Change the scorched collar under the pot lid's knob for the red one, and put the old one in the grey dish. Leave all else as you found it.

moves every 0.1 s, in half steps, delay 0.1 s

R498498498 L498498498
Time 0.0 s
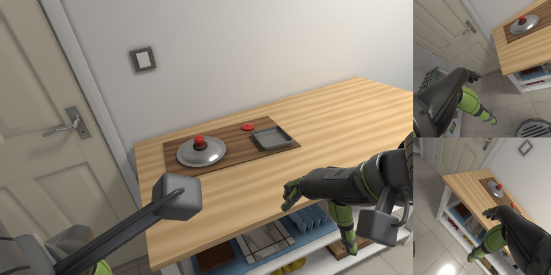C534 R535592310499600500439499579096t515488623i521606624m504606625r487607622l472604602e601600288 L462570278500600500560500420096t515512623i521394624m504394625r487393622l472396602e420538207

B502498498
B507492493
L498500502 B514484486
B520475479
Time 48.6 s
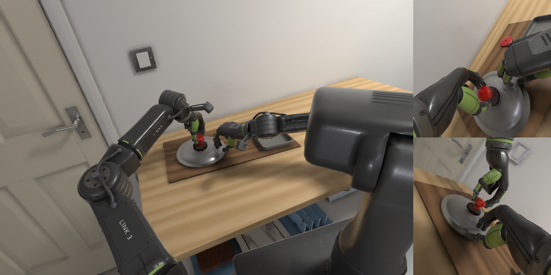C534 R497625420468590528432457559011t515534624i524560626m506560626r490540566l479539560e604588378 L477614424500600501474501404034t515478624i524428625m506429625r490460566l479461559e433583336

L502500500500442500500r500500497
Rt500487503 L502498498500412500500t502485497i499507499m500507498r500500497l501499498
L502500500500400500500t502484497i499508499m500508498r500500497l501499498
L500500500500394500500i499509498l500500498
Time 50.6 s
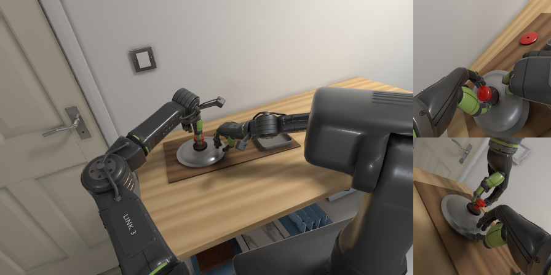C534 R497625420468590528432457559011t515534624i524560626m506560626r490540566l479539560e604588378 L477615424499600500500500400039t515480624i524426625m507426625r490460566l479461558e435579336

Lt500497500i500505500m500505500
Rt500486502 Lt500501500i499500500m500502500
L500498500500500500500t500495499i499502499m500502499r500500499
Lt500488498i499505499m500505498r500500497l500500498
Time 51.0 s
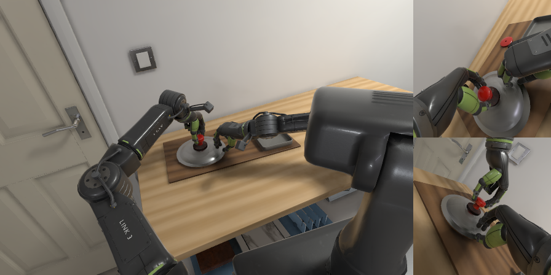C534 R497625420468590528432457559011t515534624i524560626m506560626r490540566l479539560e604588378 L477614424500600501474501404035t516479624i523428625m506429626r490460566l479461559e433583336

Lt501482496i499508498m500507497l501500497
Lr500500497
Lt500482496i499509498m499508498r500500497l501499497
L502498500t500483496r500500497
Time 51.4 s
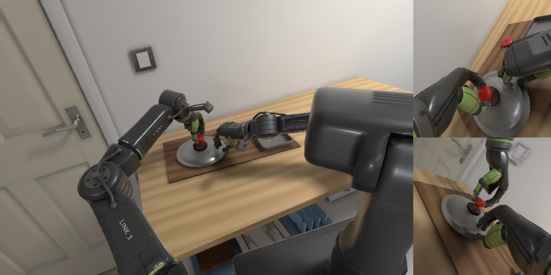C534 R497625420468590528432457559011t515534624i524560626m506560626r490540566l479539560e604588378 L477614424500600501474501404032t516477624i523429625m507430625r490460563l479461557e433583336

Lr500500497l500500498
Lr500500497l500500498
hold
Lr500499497l500499498
hold
Rt500487502 L500498500500482500500
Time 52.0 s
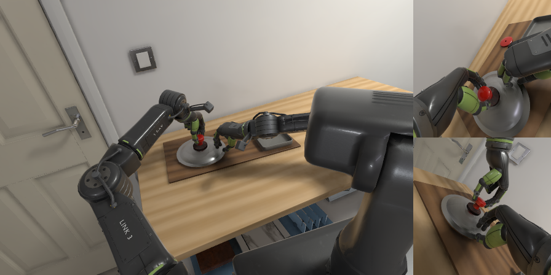C534 R497625420468590528432457559011t515534624i524560626m506560626r490540566l479539560e604588378 L477614424500600501474501404032t515477624i523430625m506430625r490460558l479460553e433583336

L500498500500446500500r499499499l500499499
L502498500500416500500
L502500500500400500500e551456518
L500500500500394498500r500499499l500499499
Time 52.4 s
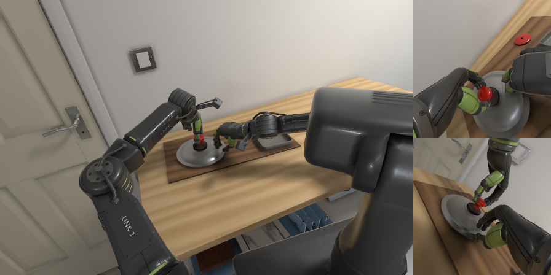C534 R497625420468590528432457559011t515534624i524560626m506560626r490540566l479539560e604588378 L477614424500600500509500400032t514477624i523430625m506430625r490458557l478459552e436578336

L500500500500392500500
L500500500498394500500
L500500500498402500500
L500500500498410500500t503483496r500499500
